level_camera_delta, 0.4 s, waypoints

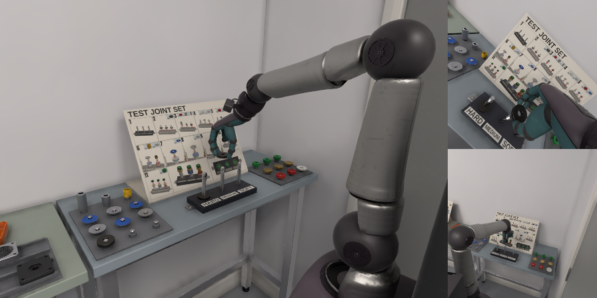R 5 293 831, 0 100 0, -76 0 65, 33, tips 15 23 124, 24 70 125, 6 71 125, -10 42 56, -22 42 51. Base. Camera 428, 1 32 95, 100 -3 0

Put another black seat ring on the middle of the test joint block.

R499528500500500500486t501511498i500495499m500495499r500499501l500500500
